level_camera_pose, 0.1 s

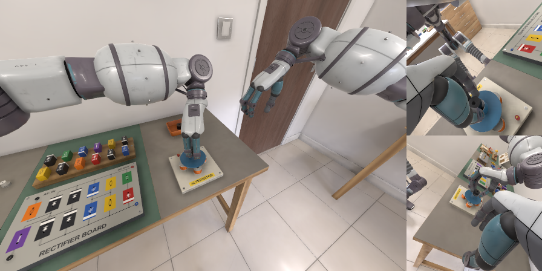R 214 251 467, 0 100 0, -93 0 -37, 60, tips 21 18 153, 30 98 155, 5 99 154. L -39 337 343, -1 100 0, -6 0 100, 25, tips 22 -33 154, 30 -79 155, 6 -78 153. Base. Head -20 39. Camera 432, 0 63 78, 100 0 0
R553563367500600500407500463060t500500500i500500500m500500500 L490584336499600500494500600025t500500500i500500500m500500500 B500500500 E500500

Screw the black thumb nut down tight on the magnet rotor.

L490584336499600500449500586030t501503499i500496500m500496500
